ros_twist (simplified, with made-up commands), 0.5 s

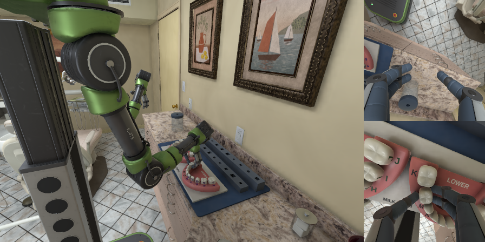R 461 25 64, 0 -2 -100, 43 -90 2, 23, tips 0 -19 143, 12 22 145, -12 21 145. L 304 555 268, 5 9 -99, -31 95 7, 50, tips 0 34 146, 12 -33 146, -12 -33 146. Base. Camera 107 -679 634, 36 86 -37, 93 -38 1

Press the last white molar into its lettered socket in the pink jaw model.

right_twist: {linear: {x: -0.020, y: -0.046, z: 0.156}, angular: {x: 0.12, y: -0.17, z: 0.00}}
right_gripper: {position: 0.048}
right_thumb: {thumb_x: 0.000, thumb_y: -0.027, thumb_z: 0.004}
right_index: {index_x: 0.000, index_y: 0.018, index_z: 0.002}
right_middle: {middle_x: 0.000, middle_y: 0.020, middle_z: 0.002}
left_twist: {linear: {x: -0.002, y: 0.000, z: 0.001}, angular: {x: 0.00, y: 0.00, z: 0.00}}
left_gripper: {position: 0.050}
left_thumb: {thumb_x: 0.000, thumb_y: 0.000, thumb_z: 0.000}
left_index: {index_x: 0.000, index_y: 0.000, index_z: 0.000}
left_middle: {middle_x: 0.000, middle_y: 0.000, middle_z: 0.000}
cmd_vel: {linear: {x: 0.000, y: 0.000}, angular: {z: 0.000}}
